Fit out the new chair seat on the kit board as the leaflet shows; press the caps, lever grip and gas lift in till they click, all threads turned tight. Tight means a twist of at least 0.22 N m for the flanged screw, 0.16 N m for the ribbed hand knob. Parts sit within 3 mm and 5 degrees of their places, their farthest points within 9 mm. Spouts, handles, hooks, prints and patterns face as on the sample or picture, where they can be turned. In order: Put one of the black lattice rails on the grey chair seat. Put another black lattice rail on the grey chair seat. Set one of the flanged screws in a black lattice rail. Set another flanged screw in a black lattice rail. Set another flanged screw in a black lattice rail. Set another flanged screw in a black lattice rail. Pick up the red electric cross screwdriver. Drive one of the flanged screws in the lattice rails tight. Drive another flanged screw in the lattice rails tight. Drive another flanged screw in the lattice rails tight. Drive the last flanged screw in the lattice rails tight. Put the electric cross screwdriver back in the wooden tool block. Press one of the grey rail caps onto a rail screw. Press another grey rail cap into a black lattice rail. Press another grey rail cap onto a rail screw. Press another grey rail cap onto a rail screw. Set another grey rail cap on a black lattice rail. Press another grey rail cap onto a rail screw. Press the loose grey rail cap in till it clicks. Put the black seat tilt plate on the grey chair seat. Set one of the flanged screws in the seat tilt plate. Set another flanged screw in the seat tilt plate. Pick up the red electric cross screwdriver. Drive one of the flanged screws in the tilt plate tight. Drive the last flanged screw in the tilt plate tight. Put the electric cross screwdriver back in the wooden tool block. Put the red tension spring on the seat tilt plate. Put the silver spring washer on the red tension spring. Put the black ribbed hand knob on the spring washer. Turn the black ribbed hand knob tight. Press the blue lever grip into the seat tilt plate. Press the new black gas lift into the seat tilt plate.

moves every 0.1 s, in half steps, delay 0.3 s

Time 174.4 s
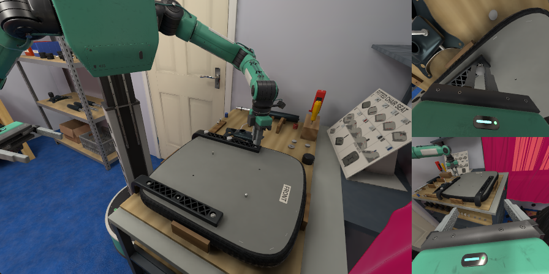C530 R383570369596525492491501400110e278537449 L552599417500600500516500401020e550531509

L499522502
L499524502
L499526502
hold
hold
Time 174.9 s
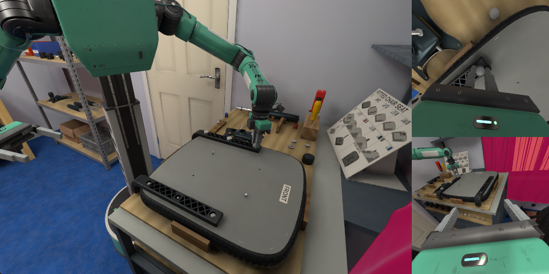C530 R383570369596525492491501400110e278537449 L552603417500600500516500401020e549533508

L499516502
L499510502
L499504502
L499498502
L499496502
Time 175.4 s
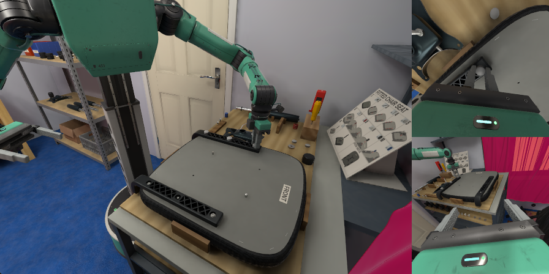C530 R383570369596525492491501400110e278537448 L552604417500600500516500401021e549533508

L499494502
hold
hold
L500494500500500500516
hold
hold
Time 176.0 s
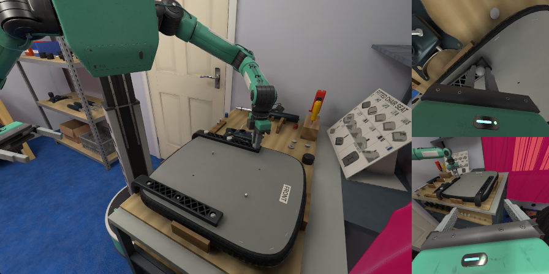C530 R383570369596525492491501400110e278537449 L552603417500600500516500401021e549533509

hold
L496492502
L498482503
L506472506
L519470512
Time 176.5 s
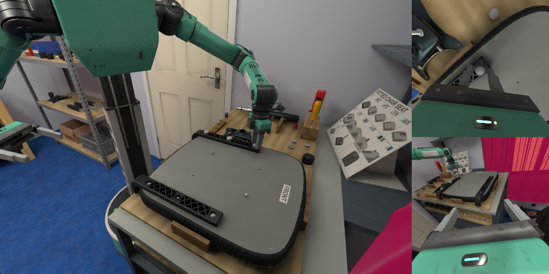C530 R383570369596525492491501400110e278537449 L552603417500600500516500401037e549533509

L539480525
L561494539
L576506548
L583512552e506474532
L586514555
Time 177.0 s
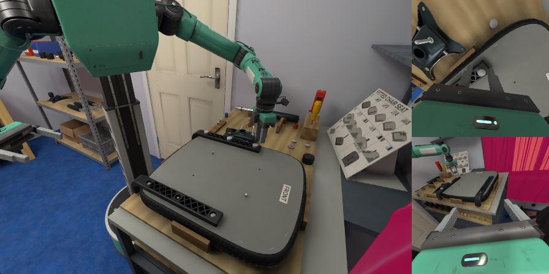C530 R383570369596525492491501400110e278537449 L558597420500600500516500401037e551530511

L589512554
L586514552
L586514555
L586514555
L589512554
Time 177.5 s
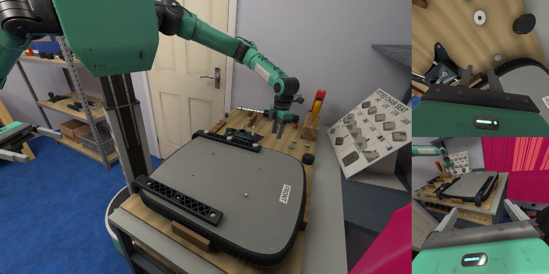C530 R383570369596525492491501400110e278537449 L578601432499600500516500401037e552524519

L586512552
L580514549499500497500
L566520542
L547528530
L526532519e501510479
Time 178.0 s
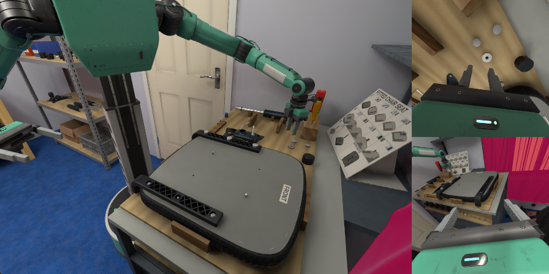C530 R383570369596525492491501400110e278537449 L603605448499600500516500401037e552523520

L509530508
L499520502
hold
hold
hold
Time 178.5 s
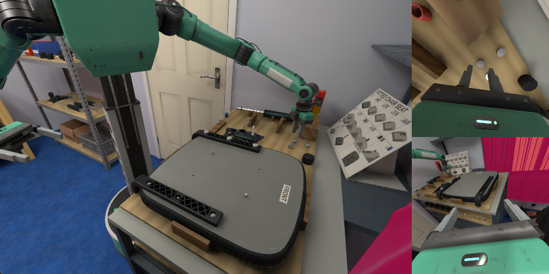C530 R383570369596525492491501400110e278537449 L613613453499600500516500401037e552525516

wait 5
L500510500
L500524500
L500532500
L498532499
L499526502
